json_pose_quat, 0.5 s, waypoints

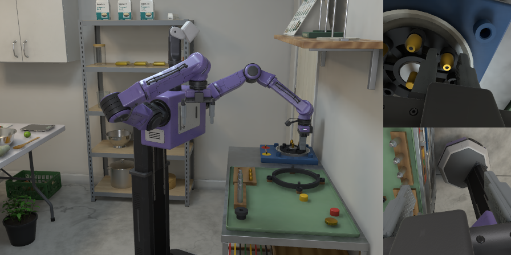R 346 -295 359, 0 0 -100, -81 -59 0, 94. L 546 483 76, 0 0 -100, 41 -91 0, 27. Base. Camera 1060 -1536 705, -50 83 -25, 86 51 0
{"right": {"position": [0.346, -0.295, 0.359], "rotation": [0.000, -0.892, 0.453, 0.000], "gripper": 0.094}, "left": {"position": [0.546, 0.483, 0.076], "rotation": [0.000, -0.978, -0.209, 0.000], "gripper": 0.027}, "base": [0.000, 0.000, 0.000]}

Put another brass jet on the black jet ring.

{"right": {"position": [0.345, -0.295, 0.359]}, "left": {"position": [0.546, 0.482, 0.094]}}
